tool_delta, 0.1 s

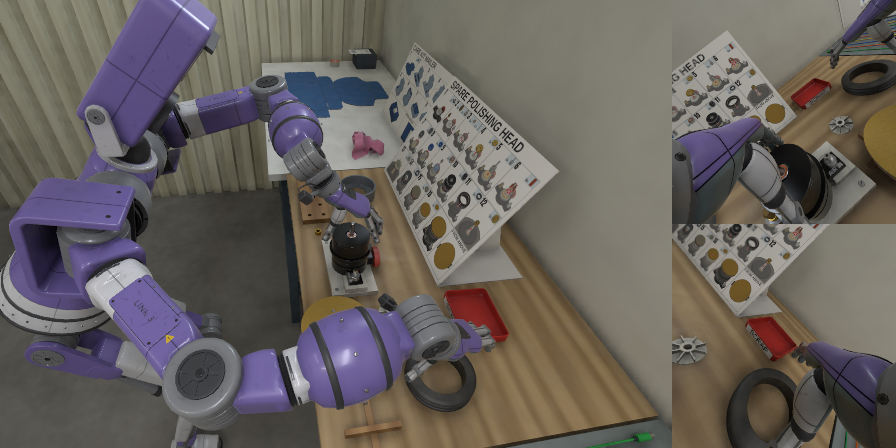R 217 642 375, 0 100 0, 87 0 50, 96, tips 15 -34 108, 21 128 109, 4 129 110, -13 129 106. L 53 599 660, 0 100 -1, -100 0 -2, 96, tips 15 12 123, 21 -106 124, 4 -106 126, -12 -107 122. Base. Camera 703, 2 65 76, 100 -3 0

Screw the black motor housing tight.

R500500500500500500499t500500499i500501500m500500500r500500500 L500499500500499441500t500500500i500500500m500500500r500500500
